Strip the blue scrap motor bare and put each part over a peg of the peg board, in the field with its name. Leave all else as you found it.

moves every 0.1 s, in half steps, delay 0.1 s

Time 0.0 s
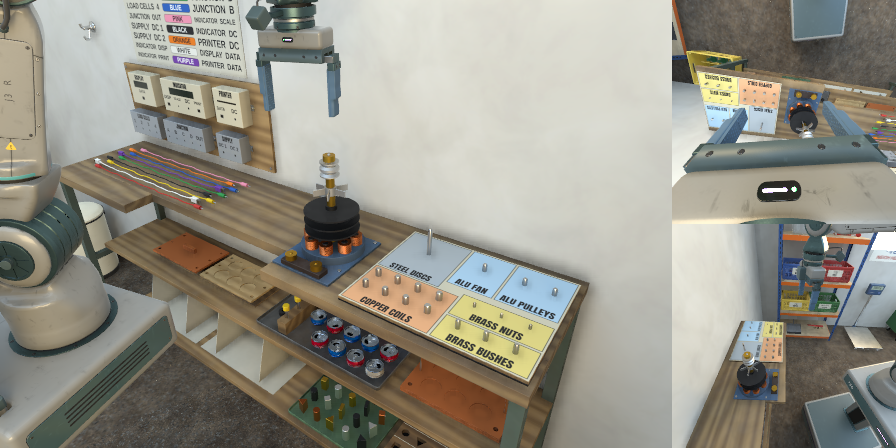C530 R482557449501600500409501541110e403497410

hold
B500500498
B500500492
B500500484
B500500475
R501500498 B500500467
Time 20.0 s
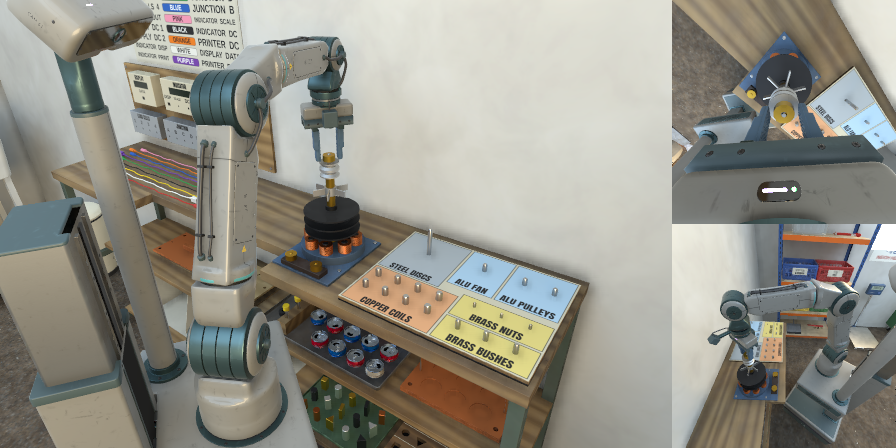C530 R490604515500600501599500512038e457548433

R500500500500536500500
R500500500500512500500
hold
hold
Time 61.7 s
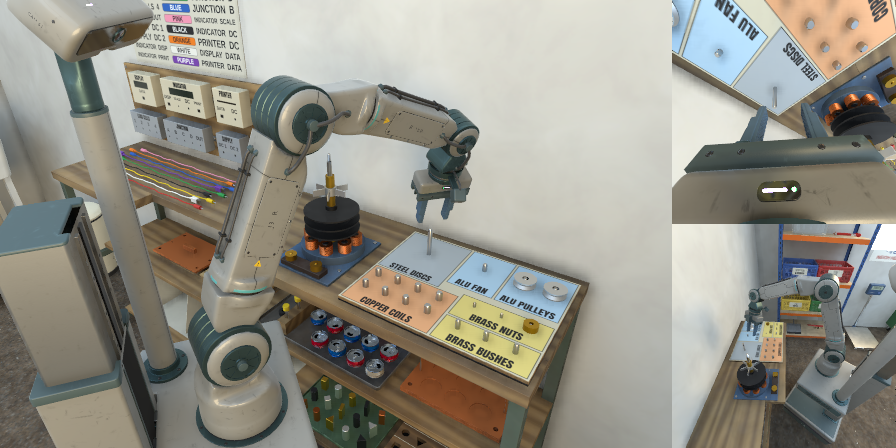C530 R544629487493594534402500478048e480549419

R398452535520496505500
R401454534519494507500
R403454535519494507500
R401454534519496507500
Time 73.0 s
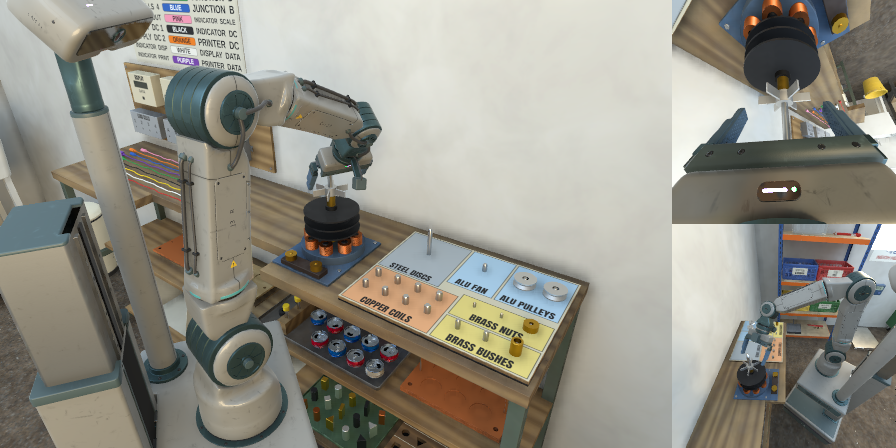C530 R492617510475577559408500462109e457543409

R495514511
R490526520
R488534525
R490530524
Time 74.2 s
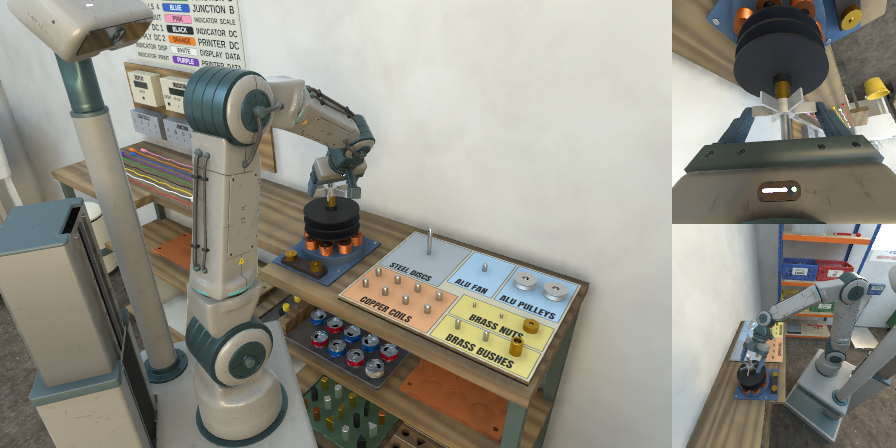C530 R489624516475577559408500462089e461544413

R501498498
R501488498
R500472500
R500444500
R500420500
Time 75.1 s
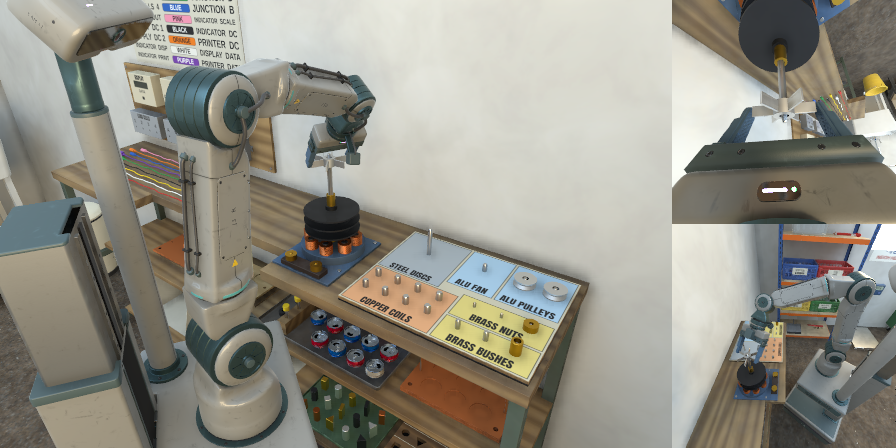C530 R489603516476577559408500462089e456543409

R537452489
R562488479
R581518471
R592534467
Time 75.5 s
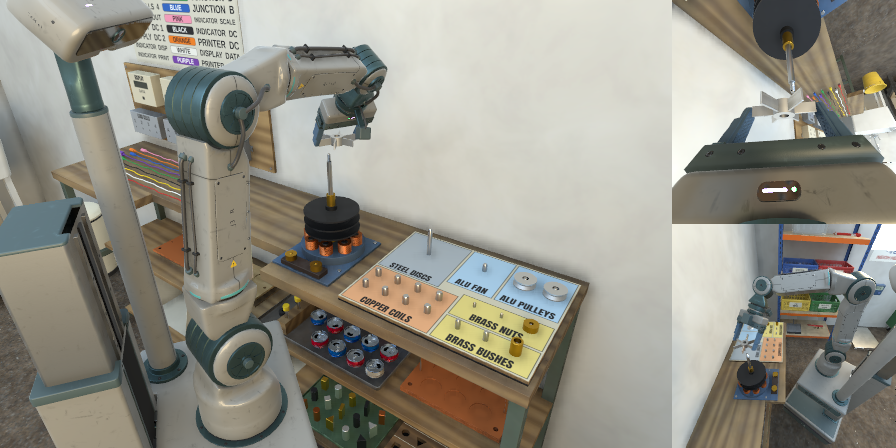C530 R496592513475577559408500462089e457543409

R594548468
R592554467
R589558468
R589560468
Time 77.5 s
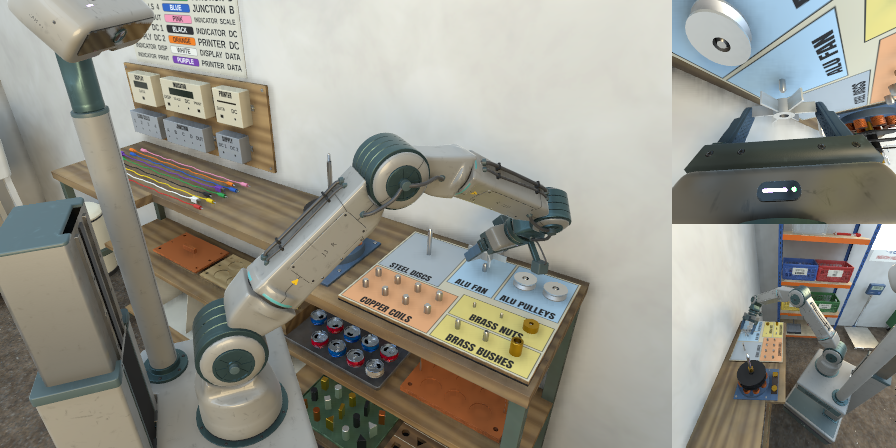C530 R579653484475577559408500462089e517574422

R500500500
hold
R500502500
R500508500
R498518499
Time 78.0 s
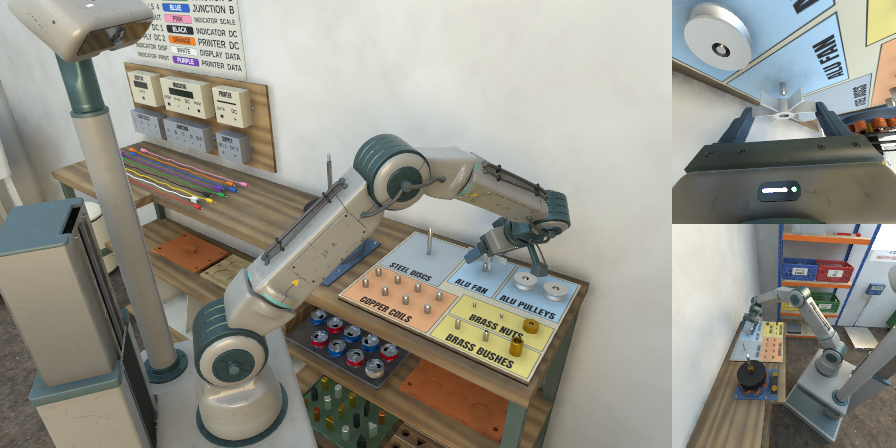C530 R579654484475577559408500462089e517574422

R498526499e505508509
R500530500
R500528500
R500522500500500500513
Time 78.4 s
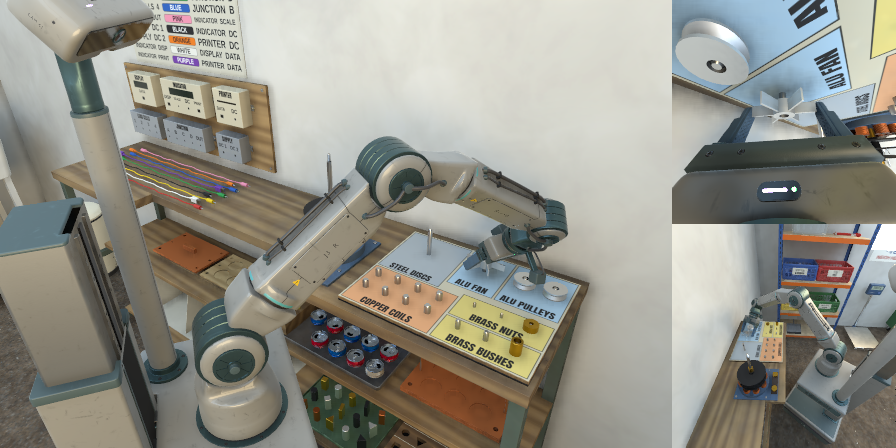C530 R578659484475577559408500462089e518576423

R500512500
hold
R500500500
hold
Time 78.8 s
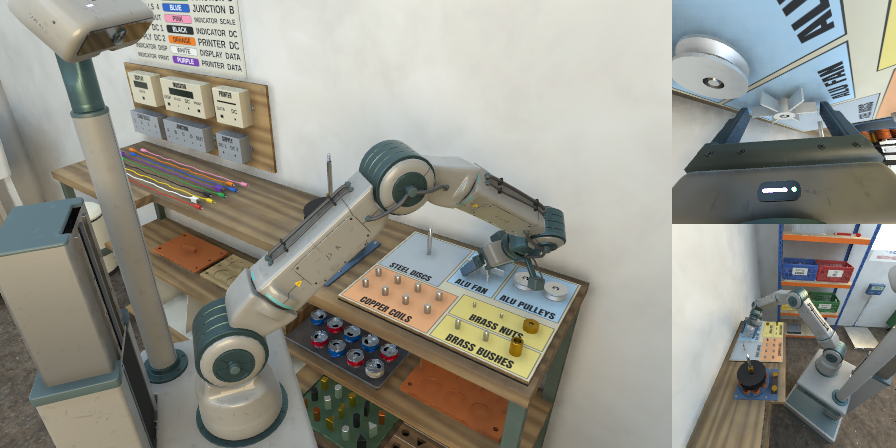C530 R578662484475577559408500462102e519577424

hold
R500486500
R498470499
R490448502
R475436505500500500460
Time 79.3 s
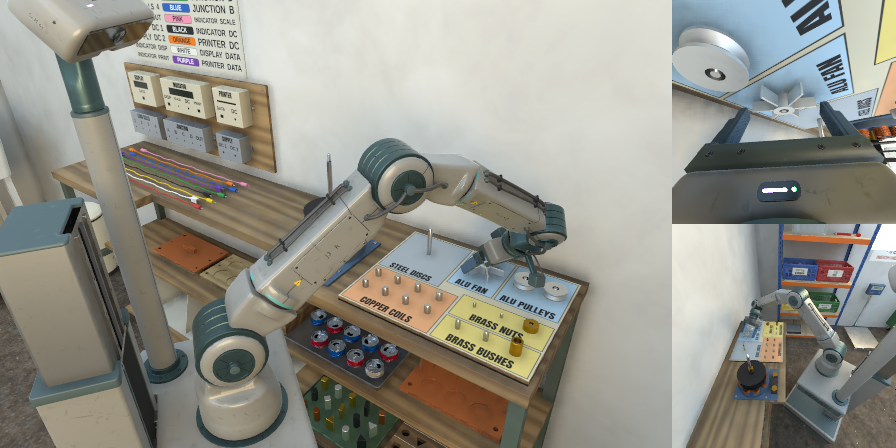C530 R578659484475577559408500462102e518576423

R444440515500502500460
R416452521500502500460
R401458525500502500482
R399458524
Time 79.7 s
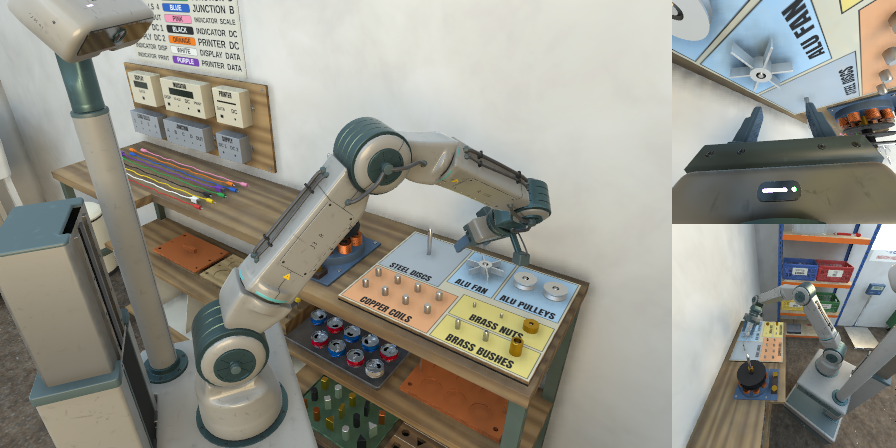C530 R567647487476577560407500463057e508565422

R399460524500502500500
R399460524500504500500
R396460525
R398460526499502502500
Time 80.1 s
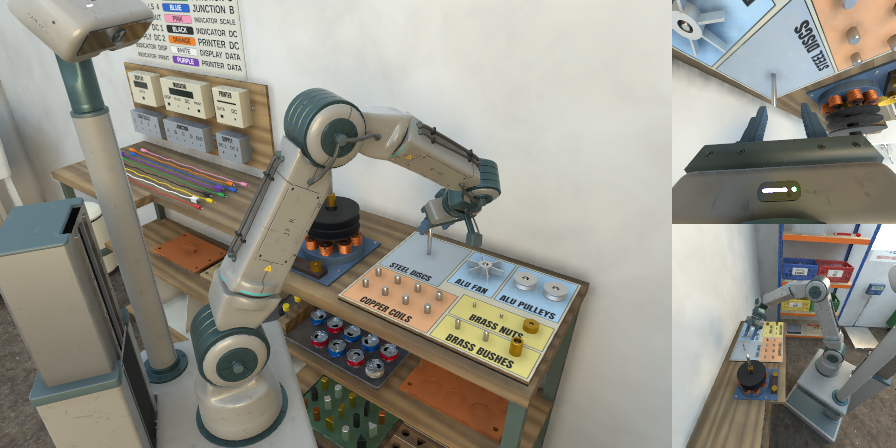C530 R543637493478577560406501465048e486551418

R399460524499502502500
R399460524500502500500
R398460526500502500500
R398460526500502500500
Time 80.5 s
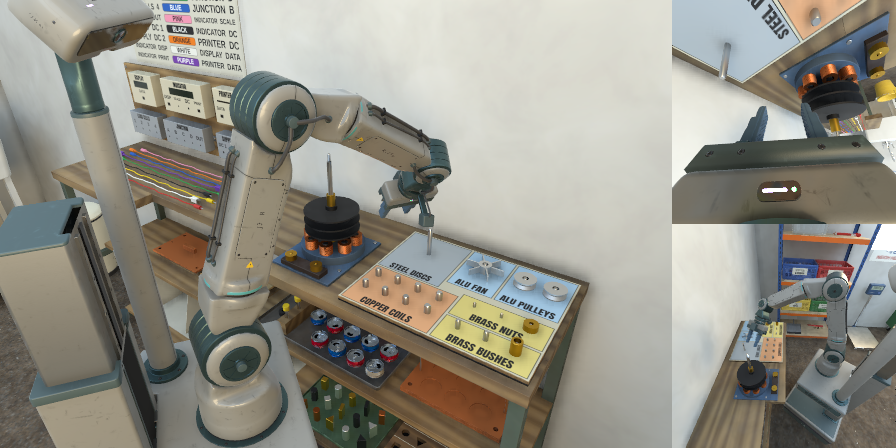C530 R524630497479577561406500467048e473547414

R398460526500504500500
R400464526
R413484533499502502500
R430504539
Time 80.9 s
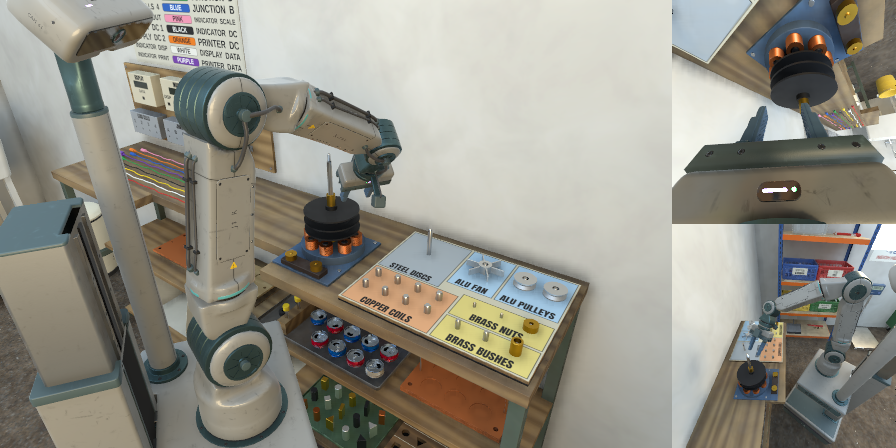C530 R502622503481577561405501469048e458543408

R456516534
R480520523
R495514511
hold
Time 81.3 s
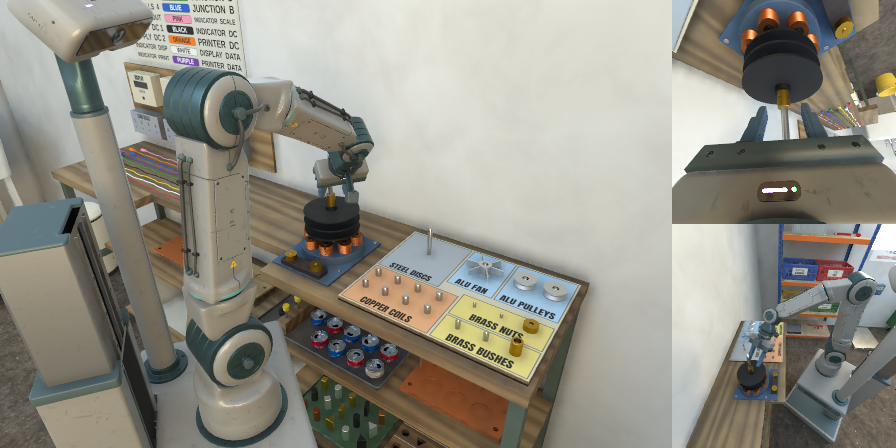C530 R491624510480577561405500470048e457543409

hold
hold
R500506504
R496512512
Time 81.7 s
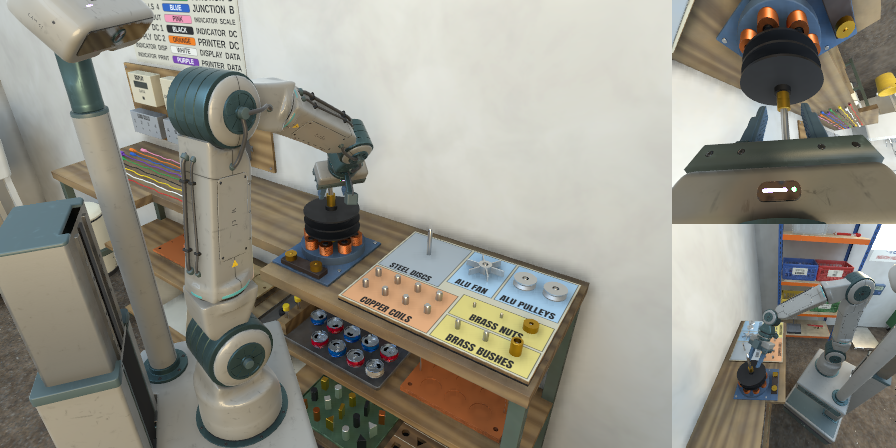C530 R491625510480577561405500469048e457543409

R493524519
R491530522503500499500
R494526521
R497516514
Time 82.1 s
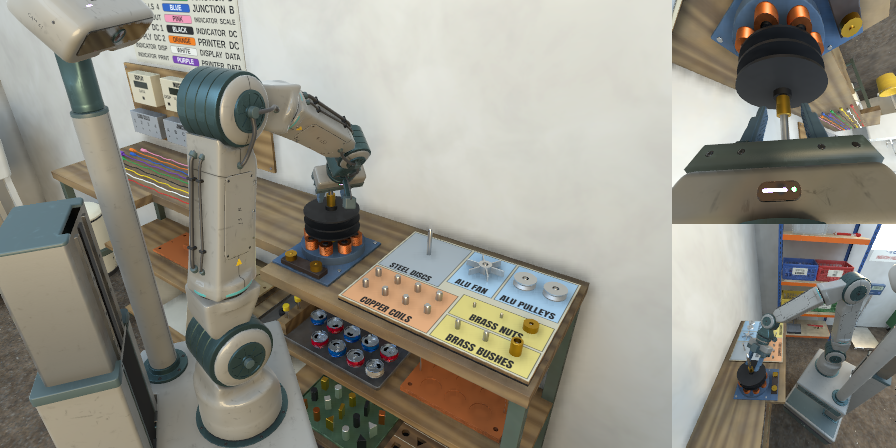C530 R490629514480577561405500469048e460544412

R499508506
hold
hold
R500500500500500500461
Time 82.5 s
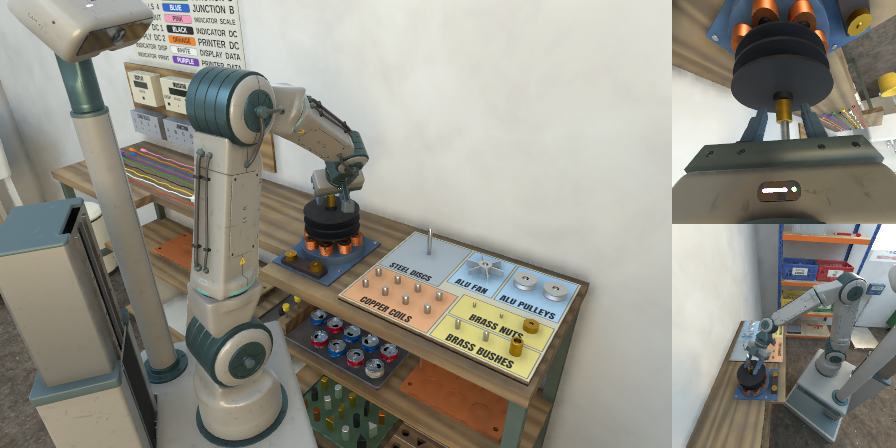C530 R489632516481576562405501469048e462544414

hold
hold
hold
R500496500
R500486500
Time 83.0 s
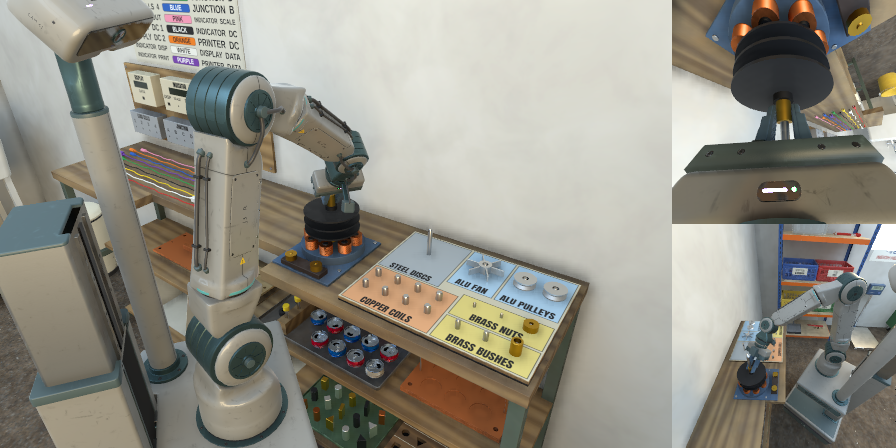C530 R489632516481576562405501469021e462544414

R500470500
R500444500
R498420499
R501406498
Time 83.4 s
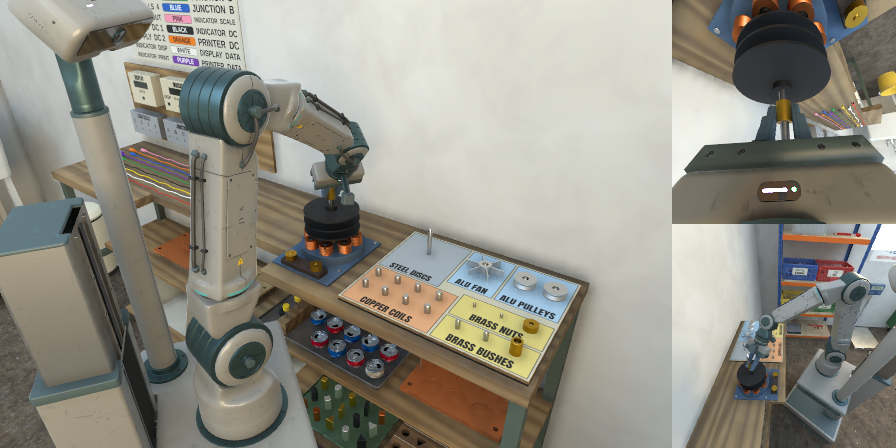C530 R489625516481576562405500470021e459544412

R501400498
R502398501
R500402500
R506420492
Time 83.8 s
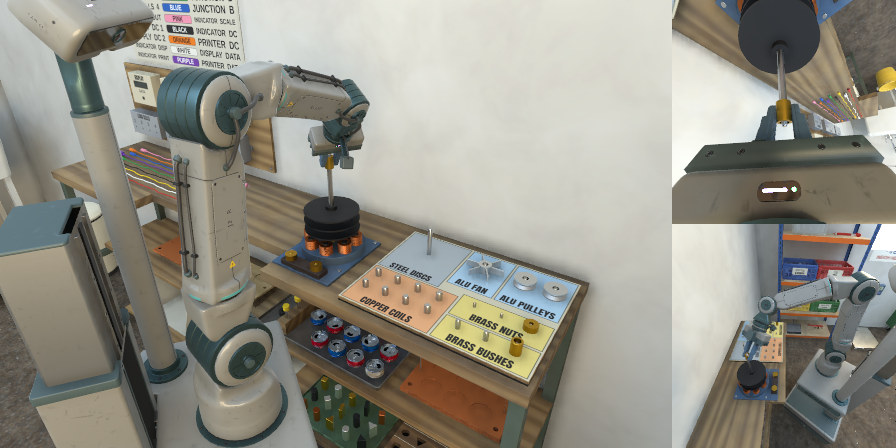C530 R489604516481576562405501470021e454543407

R516444481
R534482463
R547518445500498500500
R559540431
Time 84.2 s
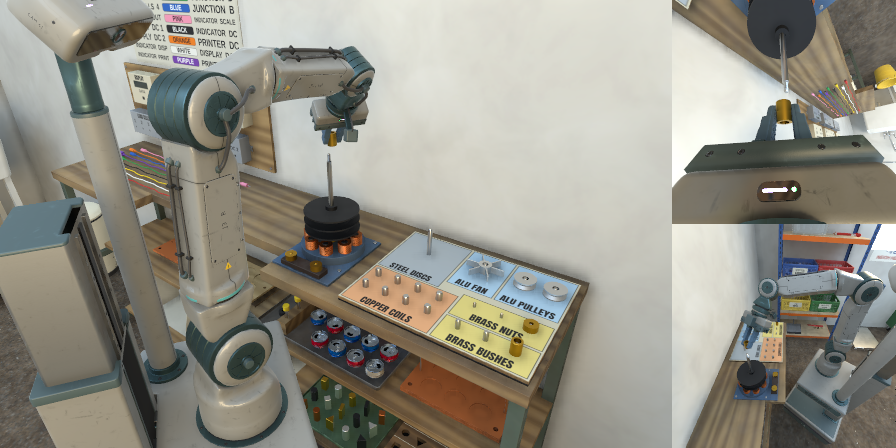C530 R493592512481576562405501469021e452543405

R564546425500498500500
R565548423500498500500
R565548423
R566550421498498499500
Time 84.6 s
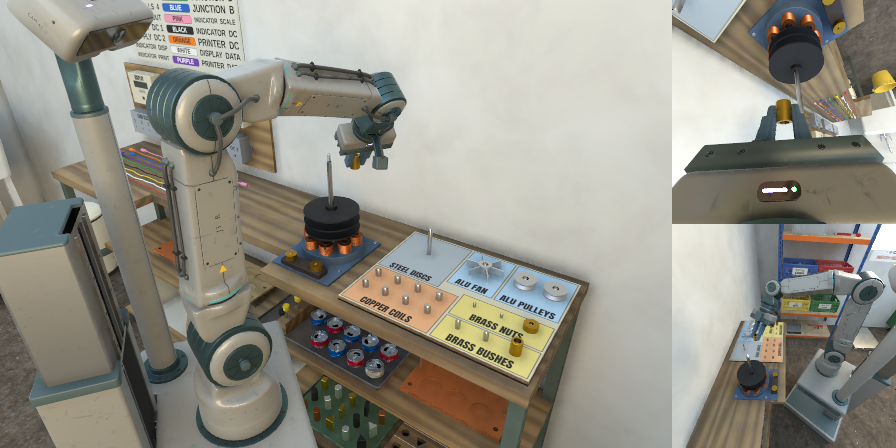C530 R506602496480576562405501468021e452543403

R566548421
R567548424500498500500
R565548423499496502500
R568548422
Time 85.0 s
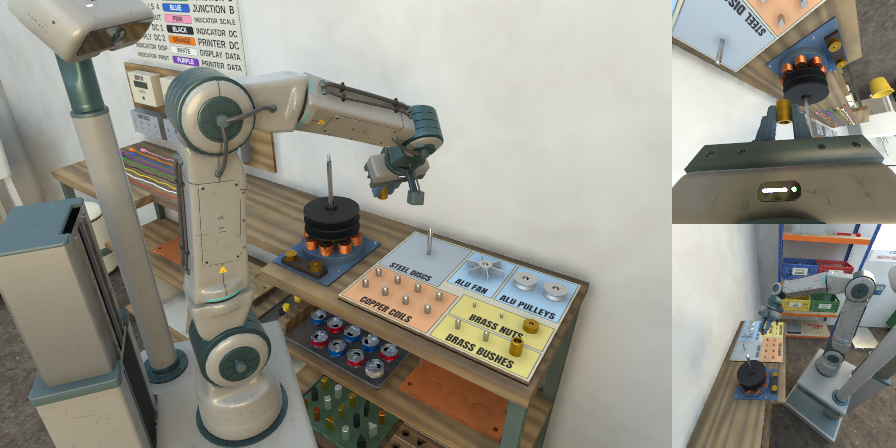C530 R520612479479576561406501467021e458543404

R568548422
R565548423500498500500
R565548423
R565548423498498499500
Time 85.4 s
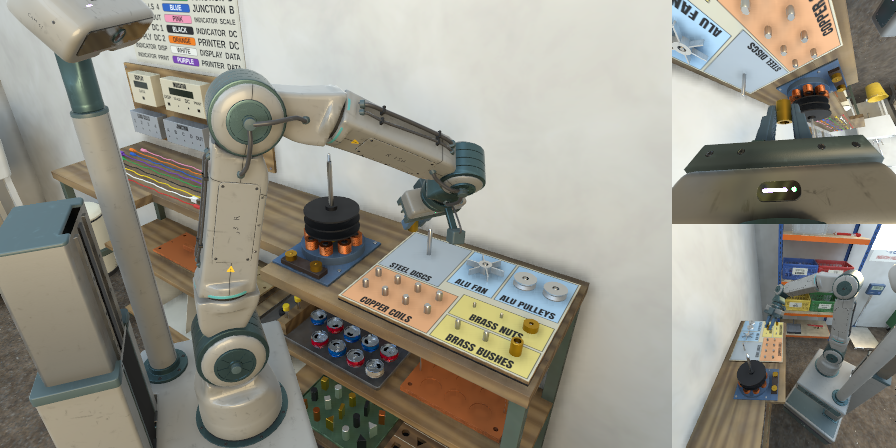C530 R534622463477576561406500465021e469545406

R565548423e565518508
R565548423500498500500
R567548424500498500500
R565550423500498500500
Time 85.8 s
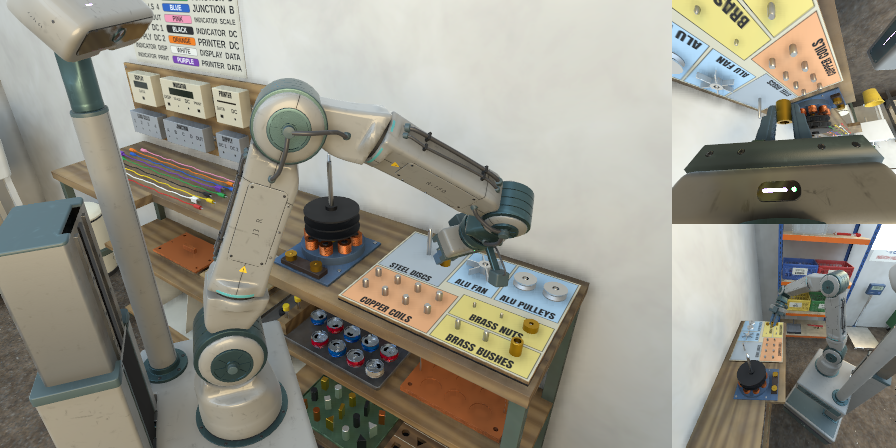C530 R550634444476576560407500463021e488551407

R560552427
R552558441498498499500
R538560454
R521550475
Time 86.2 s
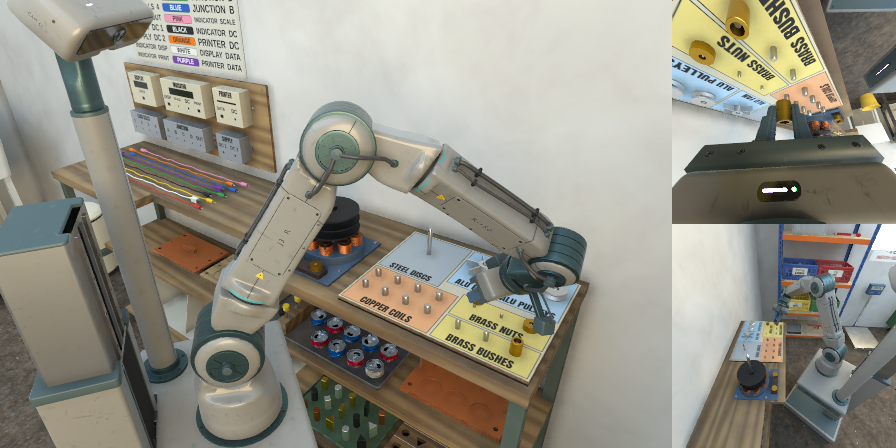C530 R561644431475576559408500462021e500557405

R507536490
R501518498501500498500
hold
hold
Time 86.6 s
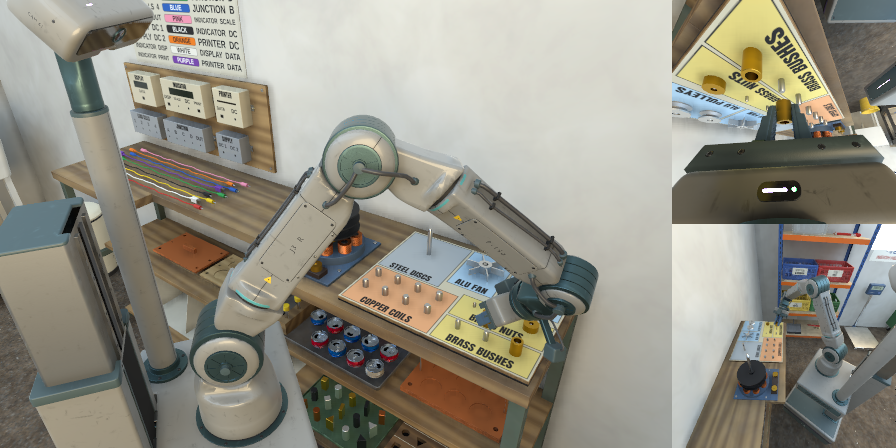C530 R564652427475577559408500461021e505560404

hold
R500510500
R501522498
R503530499
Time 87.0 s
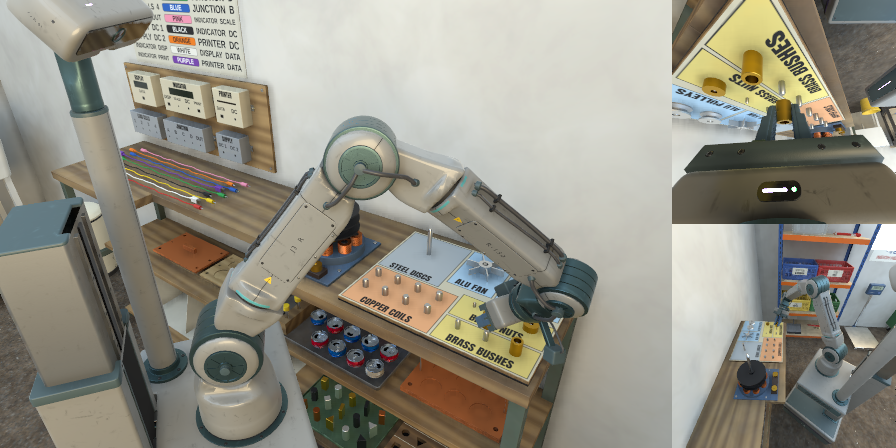C530 R564654427476577559408500462021e506560404

R500534500
R500534500e516514508
R500526500500500500513
R500514500
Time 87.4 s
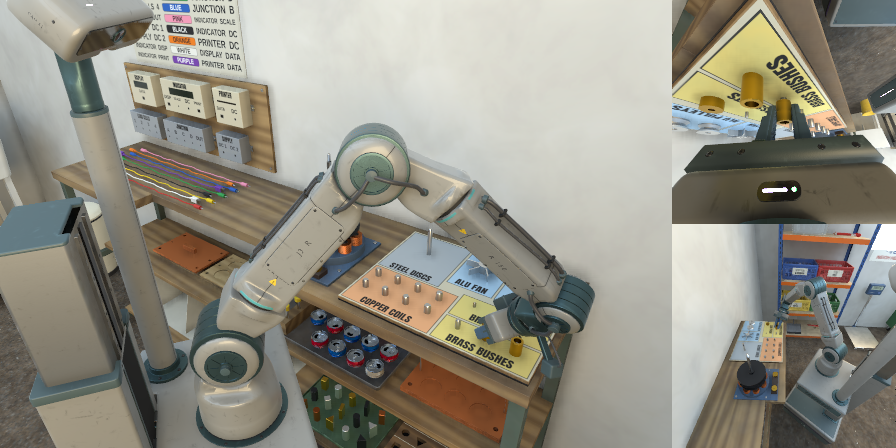C530 R564661427475577559408500461021e509563405

hold
hold
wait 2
R500488500
R500472500
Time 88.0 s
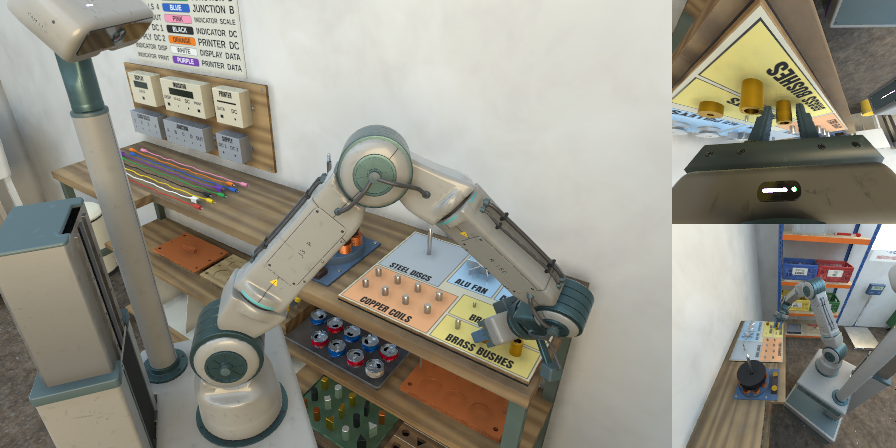C530 R564662427475577559408500461034e510564405

R496448503
R493434510500500500522
R474438530500498500500
R454454553
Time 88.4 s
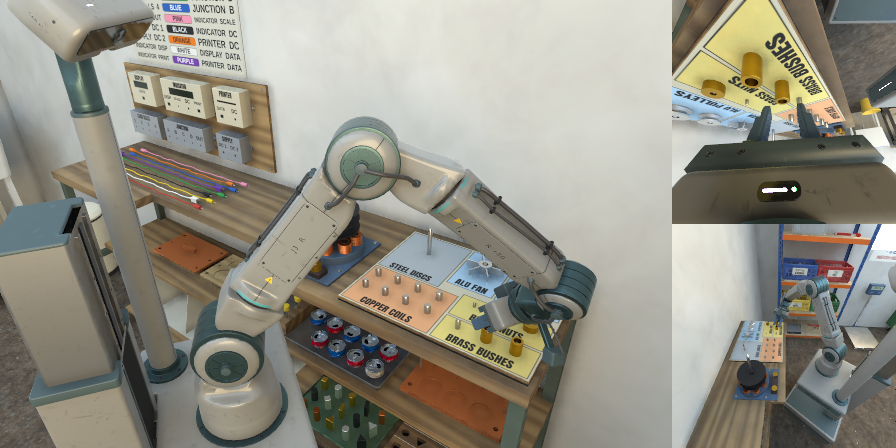C530 R563652428476577559408500462051e505560405

R440466568500496500500
R433470576500496500500
R430472579500496500500
R430472579500496500500
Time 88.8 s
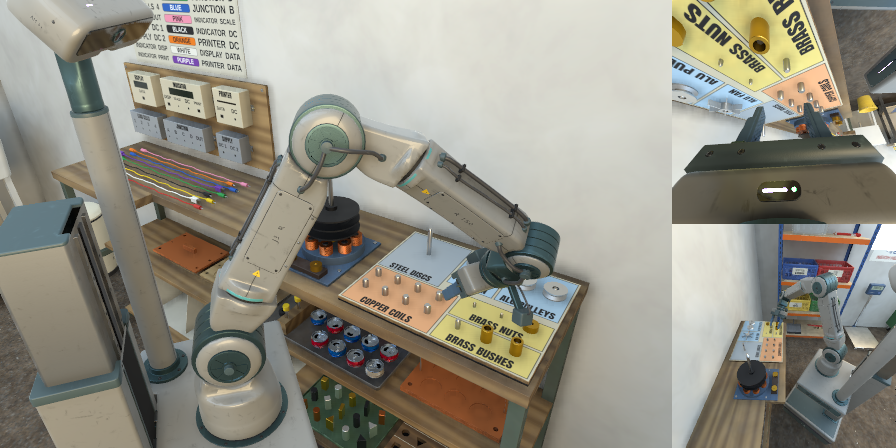C530 R552644441474577559409500459056e492553408

R431472577500496500500
R431472577499496502500
R430472579502496501500
R430472579502496501500
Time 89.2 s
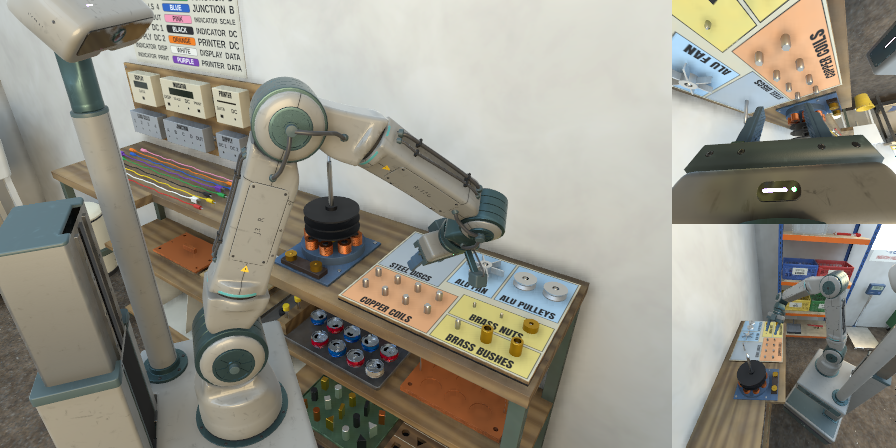C530 R537638458473577558410500457056e479548409

R431472577500496500500
R430470579500496500500
R430472579500496500500
R432472578500496500500
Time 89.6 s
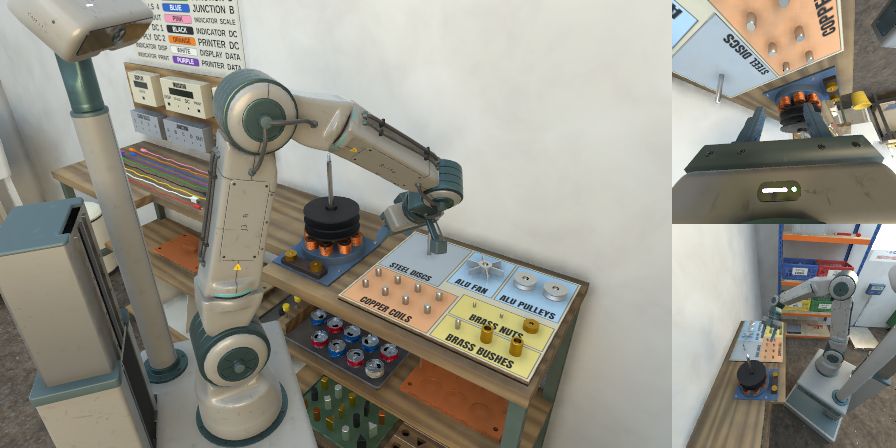C530 R522632475471577557411500454056e469545409

R432472578502496501500
R432472578502496501500
R431474577500496500500
R432480578
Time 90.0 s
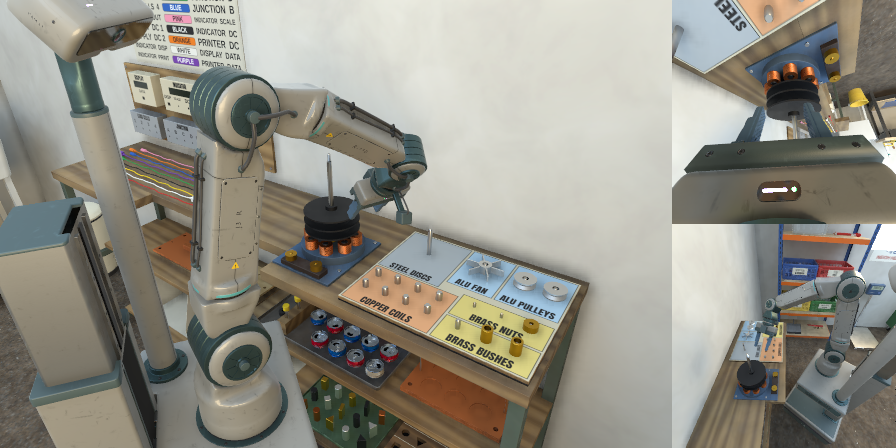C530 R507626492469577556412500452056e463544410

R440498571500498500500
R453514559
R471522541502498501500
R483520525
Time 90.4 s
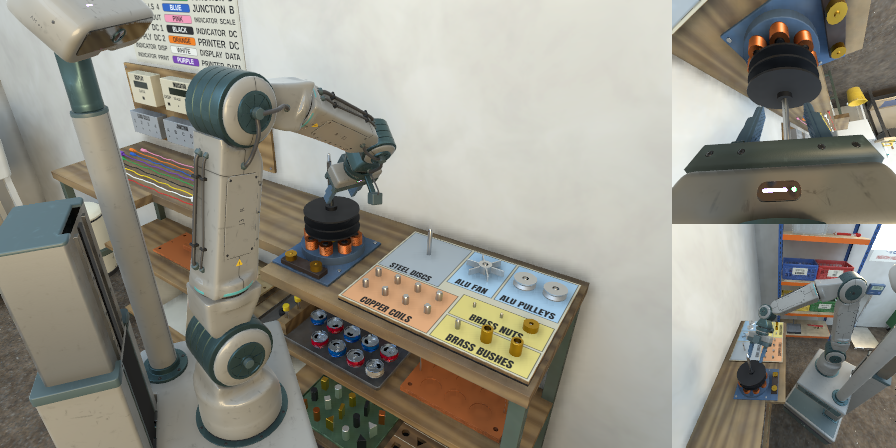C530 R494625508468577555413500450056e462544413

R493512510
hold
hold
hold
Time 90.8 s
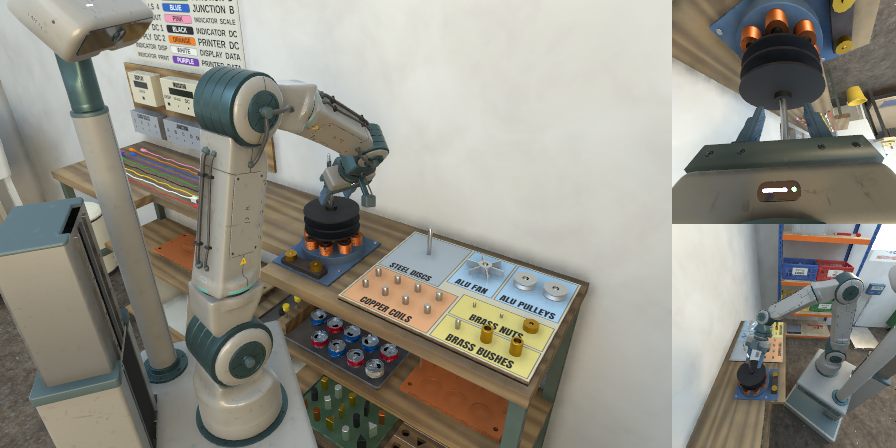C530 R492628511468576556414500450056e464545415

R497506505
R495514511
R491524518
R489530522
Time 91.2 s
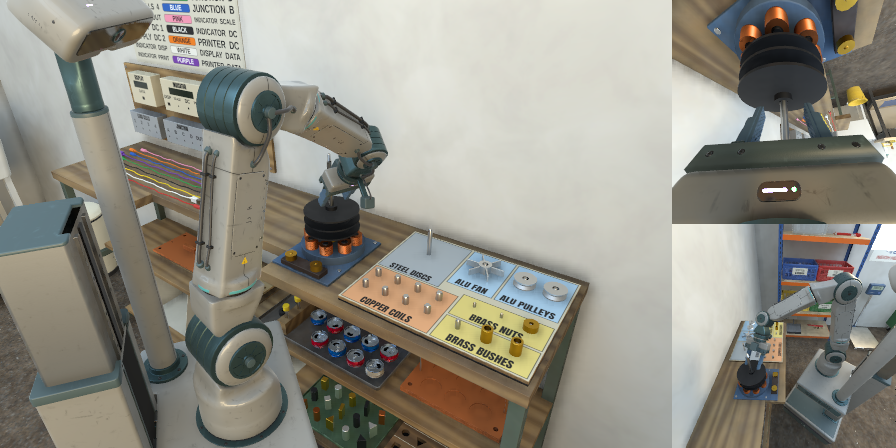C530 R491630513468576556414500450056e465545416

R491526518501500498500
R492516512
R496508504
hold
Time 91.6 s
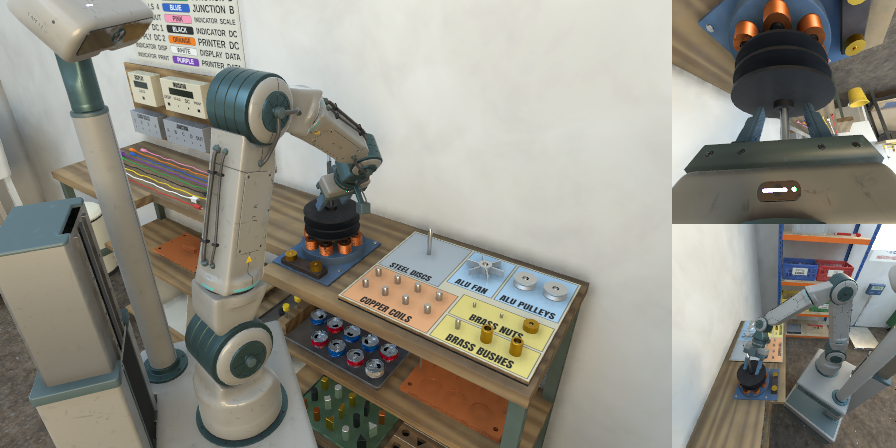C530 R489635516468576556414501450056e467546419

hold
R500498500500500500460
hold
hold
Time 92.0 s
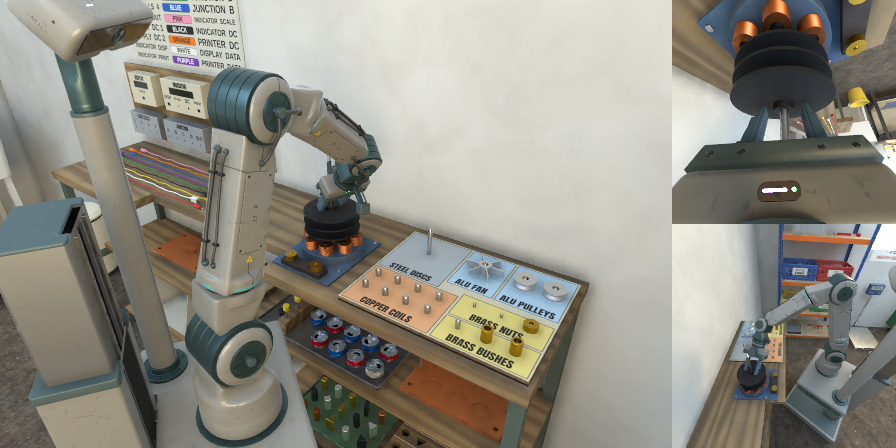C530 R489635516468576556414501450032e467546419

hold
R500498500
R500488500
R500472500
R500444500
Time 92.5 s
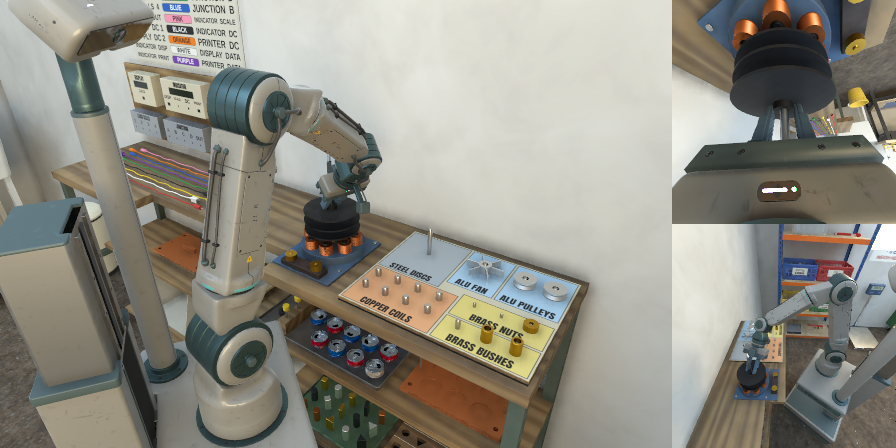C530 R489634516468577556414501450027e467546419

R501420498
R501406498
R501402498
R500400500
